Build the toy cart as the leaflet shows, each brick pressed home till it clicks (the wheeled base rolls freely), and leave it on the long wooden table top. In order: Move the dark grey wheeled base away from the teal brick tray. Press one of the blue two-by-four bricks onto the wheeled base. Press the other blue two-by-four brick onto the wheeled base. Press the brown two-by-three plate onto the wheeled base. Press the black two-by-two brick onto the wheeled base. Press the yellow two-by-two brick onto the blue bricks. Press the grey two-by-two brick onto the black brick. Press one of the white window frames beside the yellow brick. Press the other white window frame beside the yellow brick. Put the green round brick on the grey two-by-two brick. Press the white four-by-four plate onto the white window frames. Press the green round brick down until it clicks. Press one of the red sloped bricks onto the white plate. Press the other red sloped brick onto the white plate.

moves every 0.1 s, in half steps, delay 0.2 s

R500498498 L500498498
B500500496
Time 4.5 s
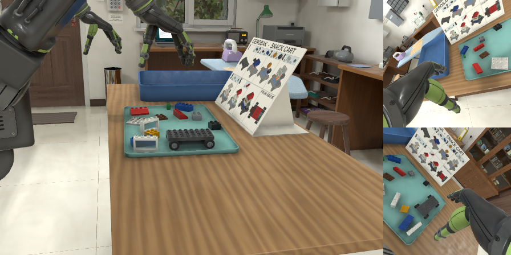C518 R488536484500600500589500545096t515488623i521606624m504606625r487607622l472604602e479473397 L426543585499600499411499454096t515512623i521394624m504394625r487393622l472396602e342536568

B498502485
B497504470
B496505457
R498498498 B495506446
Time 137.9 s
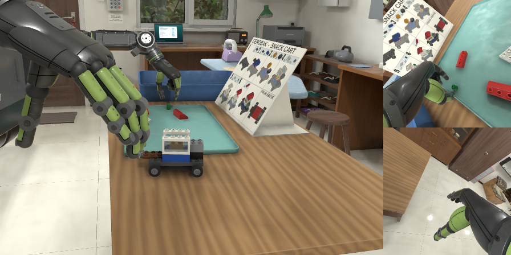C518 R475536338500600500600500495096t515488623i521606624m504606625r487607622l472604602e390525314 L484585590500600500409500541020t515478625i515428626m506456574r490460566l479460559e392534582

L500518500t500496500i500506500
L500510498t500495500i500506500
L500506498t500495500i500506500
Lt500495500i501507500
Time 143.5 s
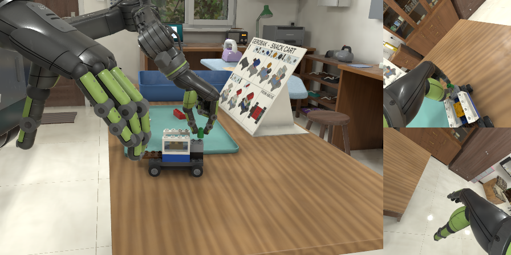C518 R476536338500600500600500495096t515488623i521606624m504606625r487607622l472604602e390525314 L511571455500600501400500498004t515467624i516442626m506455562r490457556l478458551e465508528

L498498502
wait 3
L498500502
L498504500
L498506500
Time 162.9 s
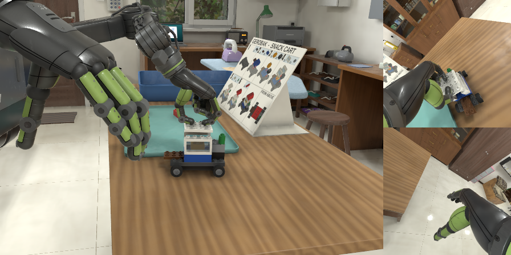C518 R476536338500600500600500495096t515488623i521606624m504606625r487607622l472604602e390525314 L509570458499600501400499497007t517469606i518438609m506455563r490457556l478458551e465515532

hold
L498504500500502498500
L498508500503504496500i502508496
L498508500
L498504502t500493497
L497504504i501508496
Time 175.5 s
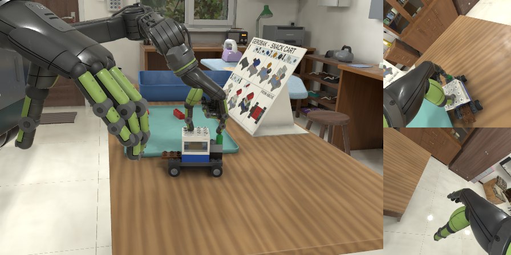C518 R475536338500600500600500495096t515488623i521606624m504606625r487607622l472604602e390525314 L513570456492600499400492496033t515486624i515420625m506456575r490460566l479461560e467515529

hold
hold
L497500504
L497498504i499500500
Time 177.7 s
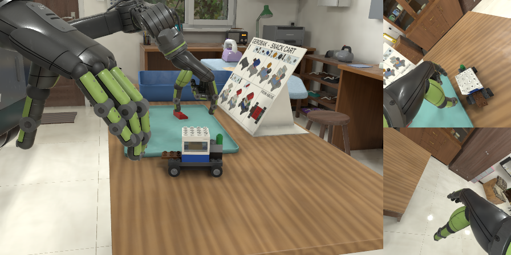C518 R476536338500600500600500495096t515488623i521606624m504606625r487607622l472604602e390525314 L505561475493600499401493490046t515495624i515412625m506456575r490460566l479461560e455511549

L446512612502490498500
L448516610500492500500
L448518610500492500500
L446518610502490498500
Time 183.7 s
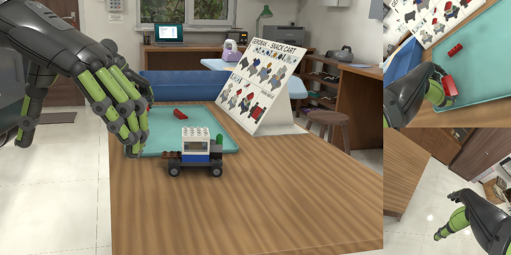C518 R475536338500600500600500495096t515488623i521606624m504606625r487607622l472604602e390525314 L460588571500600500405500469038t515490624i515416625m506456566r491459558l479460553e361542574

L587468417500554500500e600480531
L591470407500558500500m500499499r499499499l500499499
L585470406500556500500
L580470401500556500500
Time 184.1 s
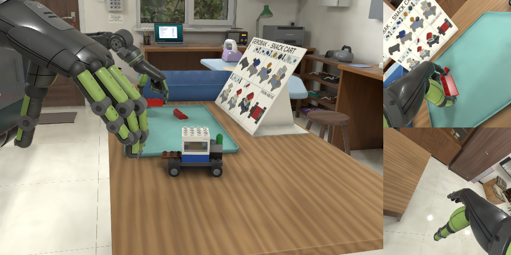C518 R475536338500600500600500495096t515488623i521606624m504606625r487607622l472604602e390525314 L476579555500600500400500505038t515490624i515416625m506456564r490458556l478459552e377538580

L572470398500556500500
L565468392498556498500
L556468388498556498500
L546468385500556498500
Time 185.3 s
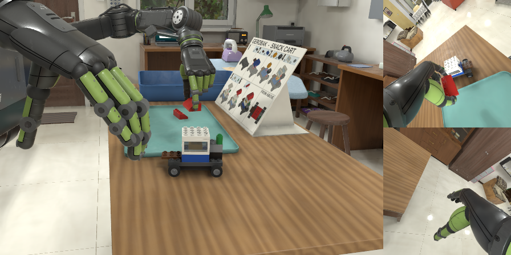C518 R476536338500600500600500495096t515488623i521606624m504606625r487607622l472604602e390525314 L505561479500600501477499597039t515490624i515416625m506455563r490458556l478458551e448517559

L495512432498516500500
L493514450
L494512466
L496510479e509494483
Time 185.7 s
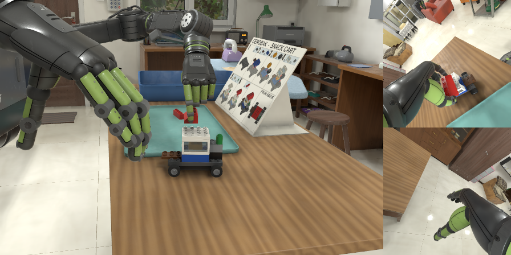C518 R476536337500600500600500495096t515488623i521606624m504606625r487607622l472604602e390525314 L504563461500600500497500600039t515490624i515416625m506455563r490458556l478458551e459518545

Le503494493
hold
hold
hold
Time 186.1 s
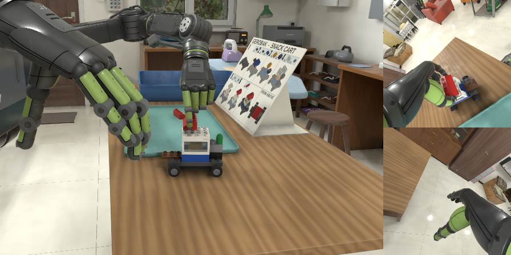C518 R476536338500600500600500495096t515488623i521606624m504606625r487607622l472604602e390525314 L504565457500600500497500600039t515490624i515416625m506455563r490458556l478458551e461518541

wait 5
L495498503
hold
L495496503
hold
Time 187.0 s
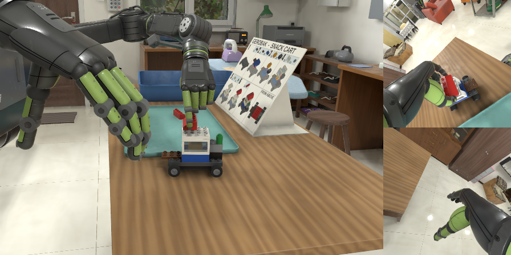C518 R476536338500600500600500495096t515488623i521606624m504606625r487607622l472604602e390525314 L504565457500600500497500600039t515490624i515416625m506455563r490458556l478458551e461518542

hold
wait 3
L498504502500500498500
L498510502502500498500
L498510502
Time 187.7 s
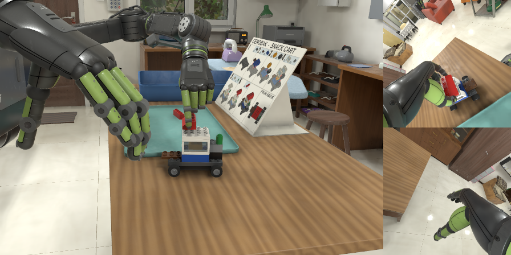C518 R476536338500600500600500495096t515488623i521606624m504606625r487607622l472604602e390525314 L503565457500600500497500600039t515490624i515416625m506455563r490458556l478458551e461518542

L500506502
L500504502
L498502502
L498502502
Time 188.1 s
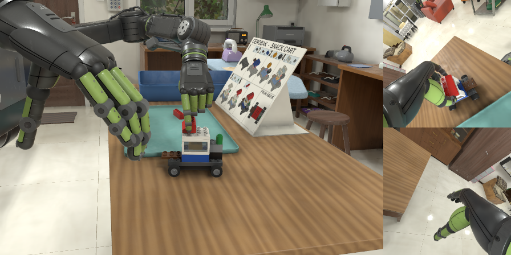C518 R476536338500600500600500495096t515488623i521606624m504606625r487607622l472604602e390525314 L503567457500600501496499600039t515490624i515416625m506455563r490458556l478458551e461518542

L498502502
hold
hold
hold
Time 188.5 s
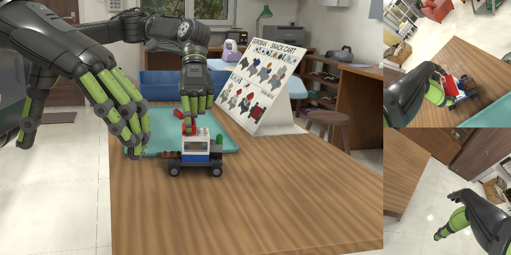C518 R476536338500600500600500495096t515488623i521606624m504606625r487607622l472604602e390525314 L503568457500600501497499600039t515490624i515416625m506455563r490458556l478458551e461519542

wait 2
L499504504t502474496i502526496l500500501
L500508502t504460490i504539490m500500501r500499501
L500512502t504458489i504542489r500499500
L498514502t505457488i505542488m500500499l501500499
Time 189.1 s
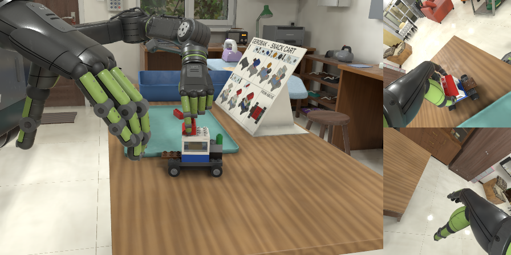C518 R476536338500600500600500495096t515488623i521606624m504606625r487607622l472604602e390525314 L503568457500600501497499600038t515489624i515416625m506455563r490458556l478458551e461519542

L498518502m500500499
L498522502
L498522502506500501500t503458488
L498522500512500502500
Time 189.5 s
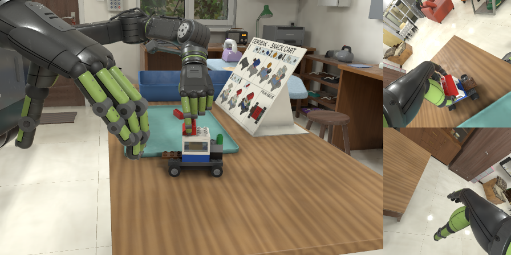C518 R475536338500600500600500495096t515488623i521606624m504606625r487607622l472604602e390525314 L503569457501600500496500600037t516488624i517417625m506455563r490457556l478458551e461519542

hold
L499518504
L499518506491502502500
L499518508482502501500
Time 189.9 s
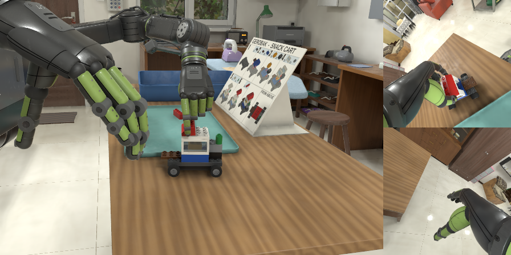C518 R475536338500600500600500495096t515488623i521606624m504606625r487607622l472604602e390525314 L503569457501600505496496600038t516489624i518418625m506455563r490457556l478458551e462518540

L499518508486502499500
L497516504498502502500
L498518500510502502500
L498518498518502503500e513478472
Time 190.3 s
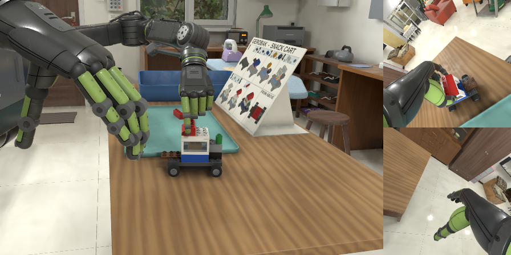C518 R475536338500600500600500495096t515488623i521606624m504606625r487607622l472604602e390525314 L504569457502600496496504600037t516488624i518417625m506455563r490457556l478458551e460522544

L498516500514502503500e510486480
L498516502e503500494
L497516506496500501500
L497516506492502500500
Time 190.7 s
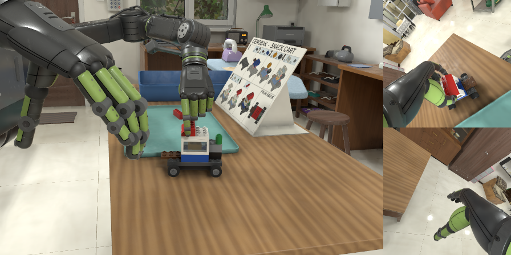C518 R475536337500600500600500495096t515488623i521606624m504606625r487607622l472604602e390525314 L504569457501600504496496600038t516489624i518417625m506455563r490457556l478458551e462518540

L497516504494502501500
hold
hold
hold
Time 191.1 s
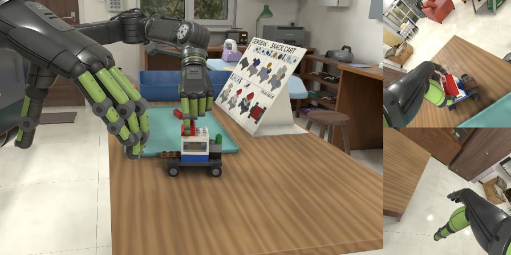C518 R475536338500600500600500495096t515488623i521606624m504606625r487607622l472604602e390525314 L503569457501600499496501600037t516489624i518417625m506455563r490457556l478458551e461520542

hold
L499510504t501477497i500522497
L497504504502502502500t500501500i500501500
L498502502t500502500i500498500
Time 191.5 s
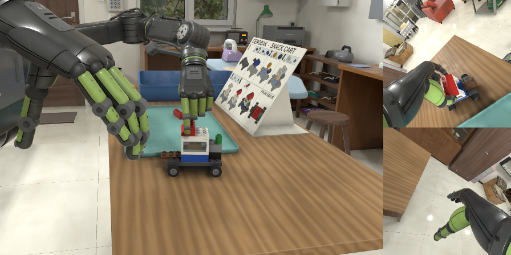C518 R475536338500600500600500495096t515488623i521606624m504606625r487607622l472604602e390525314 L503569457501600500496500600038t516489624i518417625m506455563r490457556l478458551e461519542

L500500502t500504500i501497500
Lt500511499i500491500m500501503r500501502l500501501
L497494504t499511500i498488500m500500506r500502504l501503503
L498474502t499505500i498494500m500500506r500501503l501502505
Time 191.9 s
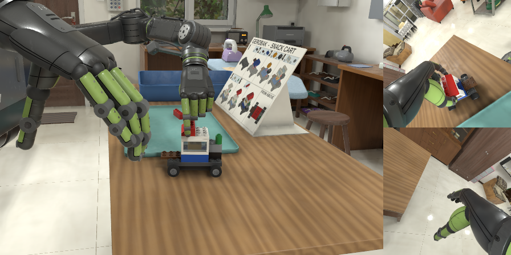C518 R476536338500600500600500495096t515488623i521606624m504606625r487607622l472604602e390525314 L504570457500600501497499600043t516493624i518414625m506455563r490457556l478458551e461519542

L497454506t499499500i498501500m500500506r500501506l500501503
L496440534500496500500m500501505l500500502
L493440568500490500500m500501504r500501505l500500502e465478546
L491460600498488500500i499501500r500500502e451488564
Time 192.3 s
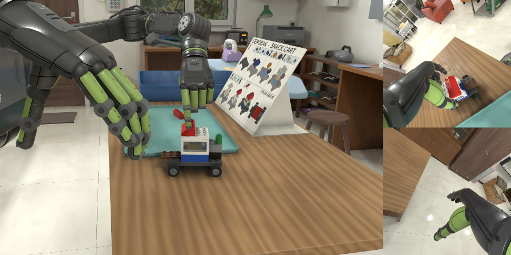C518 R476536338500600500600500495096t515488623i521606624m504606625r487607622l472604602e390525314 L503563458500600501496499600053t515499624i516407626m506456571r490459562l478461555e461518542

L491488620500488500500r500500502l501500502e439502574
L490510628500488500500m500500501
L490522626500488500500l500500502
L490528626500490500500l500500502
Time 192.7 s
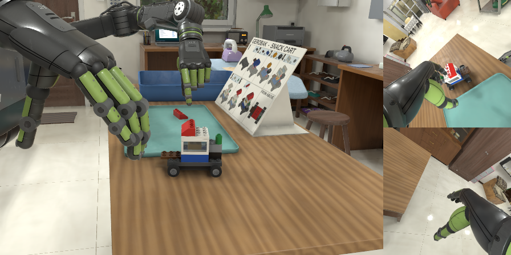C518 R476536338500600500600500495096t515488623i521606624m504606625r487607622l472604602e390525314 L502557481501600500487500599051t515499624i515408626m506457574r490460566l479461557e450515556

L490532626500488500500e431524552
L490532626502488500500e435516543
L491532622502488500500
L491534622500488500500
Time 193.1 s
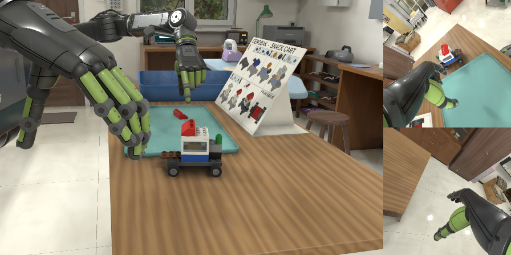C518 R476536338500600500600500495096t515488623i521606624m504606625r487607622l472604602e390525314 L500564509501600500478500598051t515499624i515408626m506457574r490460566l478461559e435522569

L491534624500488502500
L491532620502488500500
L492532615502490500500
L492530604500490500500
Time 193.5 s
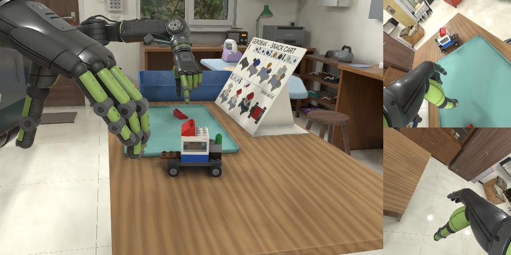C518 R476536338500600500600500495096t515488623i521606624m504606625r487607622l472604602e390525314 L498571536500600499469501595051t515499624i515408626m506457574r490460566l479461560e423526576

L493526588500492500500
L494524572502494500500
L495520558
L496518542e502498498
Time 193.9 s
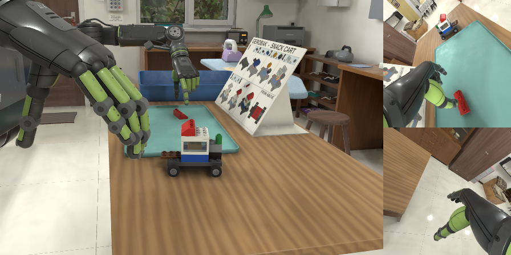C518 R475536338500600500600500495096t515488623i521606624m504606625r487607622l472604602e390525314 L497579560500600499463501593051t515499624i515408626m506457574r490460566l479461560e417529578

L499516526e505498497
L499510514e503500496
hold
hold
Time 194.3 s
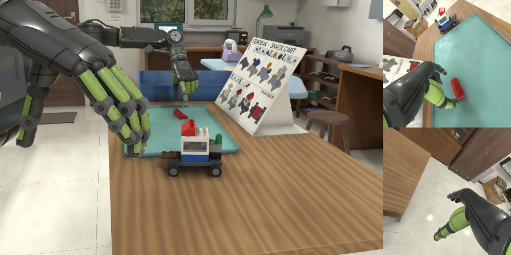C518 R476536338500600500600500495096t515488623i521606624m504606625r487607622l472604602e390525314 L496582567500600500462500593051t515499624i515408626m506457574r490460566l479461560e418529578

hold
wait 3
L501498496
hold
hold
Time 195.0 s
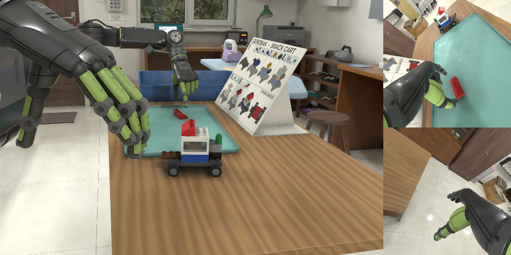C518 R476536338500600500600500495096t515488623i521606624m504606625r487607622l472604602e390525314 L496582567500600500462500593051t515499624i515408626m506457574r490460566l479461560e418529578

hold
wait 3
L500514500
L500528500
L498536500
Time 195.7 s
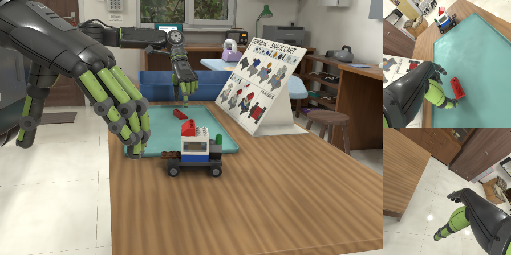C518 R476536338500600500600500495096t515488623i521606624m504606625r487607622l472604602e390525314 L497582566500600500462500593051t515499624i515408626m506457574r490460566l479461560e418530578

L498534500
L500528498
L500518498
L498508500
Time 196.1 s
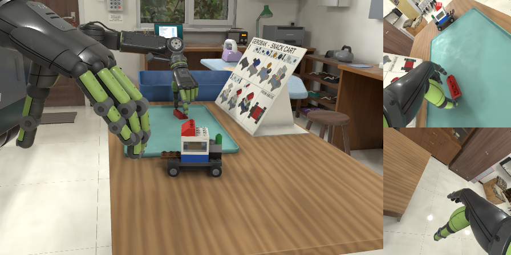C518 R476536338500600500600500495096t515488623i521606624m504606625r487607622l472604602e390525314 L496590566500600500462500593051t515499624i515408626m506457574r490460566l479461560e419531578

hold
hold
hold
L500498500t500493501i500504500
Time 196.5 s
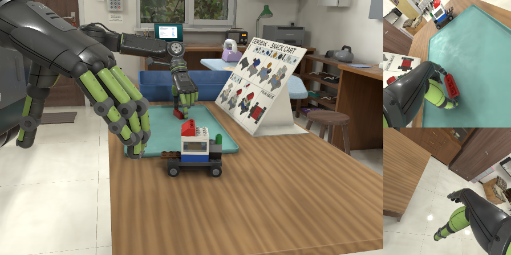C518 R476536338500600500600500495096t515488623i521606624m504606625r487607622l472604602e390525314 L496592566500600500462500593051t515499624i515408626m506457574r490460566l479461560e419532578

hold
Lt500494500i500504500
Lt500497500i500504500
Lt500497500i500504500
Lt500496500i500504500
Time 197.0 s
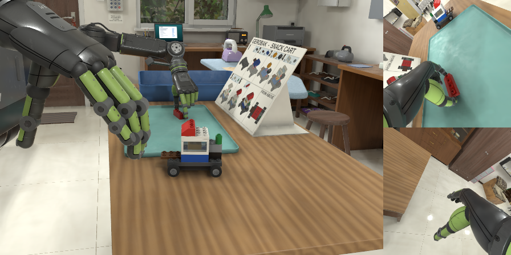C518 R476536338500600500600500495096t515488623i521606624m504606625r487607622l472604602e390525314 L496592566500600500462500593043t515492625i515412626m506457574r490460566l479461560e419532578

Lt500501500i500499500
Lt500496500i501505500m500500499r500500499l500500499
Lt500490500i501511500m500500497r500500497l501500497
Lt500486499i501515499
Lm500500497r500500497l501499497
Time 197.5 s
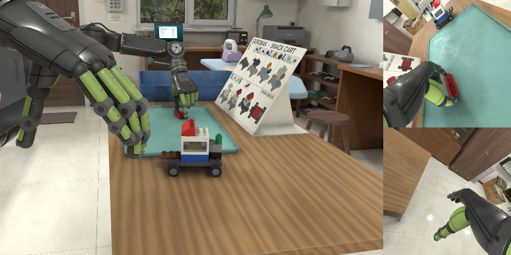C518 R476536338500600500600500495096t515488623i521606624m504606625r487607622l472604602e390525314 L496592566500600500462500593039t515490625i515416626m506457573r490460565l479461558e419532578

Lt501485499i501514499m500500497r500500497l501499498
Lm500500497l500500498
Lm500500497r500500497l500500498
Lm500500497l500500498
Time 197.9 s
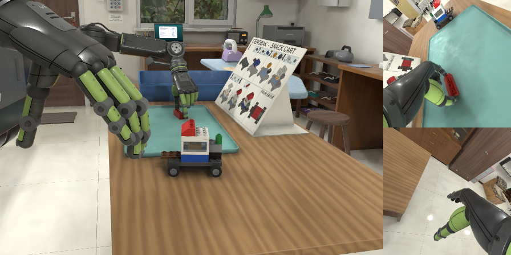C518 R476536338500600500600500495096t515488623i521606624m504606625r487607622l472604602e390525314 L496592566500600500462500593038t515490625i515416626m506457570r490460562l479460555e419532578

L499490496
L500474488500502500500m500500497r500499497l500499498
L505462464500506500500
L512456429500508500500
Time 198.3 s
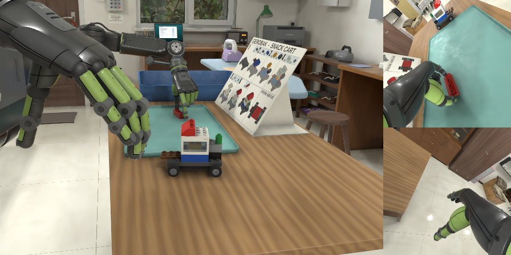C518 R476536338500600500600500495096t515488623i521606624m504606625r487607622l472604602e390525314 L496591566500600500462500593038t515490625i515416626m506457566r490460559l479460553e418531578

Re500502500 L514456403500510500500m500499498r500499499l500499499e515484495
L515454389500510500500e526482491
L516454385500512500500e535486486
L516454383500512500500m500499499r499499499e542484482
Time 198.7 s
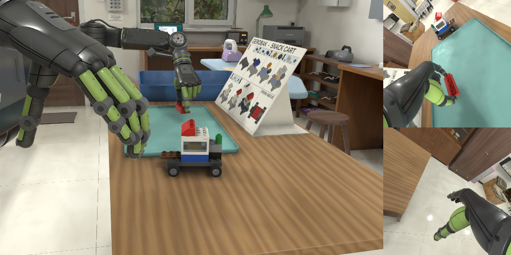C518 R476536338500600500600500495096t515488623i521606624m504606625r487607622l472604602e390525314 L499582549500600500469500595039t515490625i515416626m506456563r490458557l478459551e420529577

L516454383498512500500e545482478
L516454383498512500500e557480470
L516454383498510500500e560480465
L518452383498510500500e563474457
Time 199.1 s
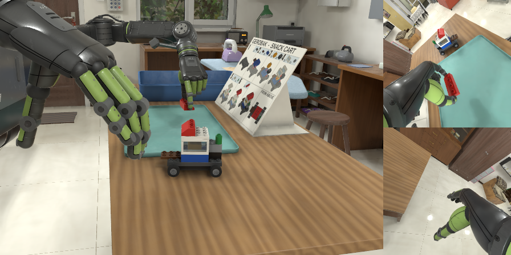C518 R476536338500600500600500495096t515488623i521606624m504606625r487607622l472604602e390525314 L503572523500600500478500597039t515490625i515416626m506455562r490458556l478458551e429525573

L516456385500512500500e562472451
L516456385500512500500e564472443
L516460385498512500500e563474437
L515466387498512500500
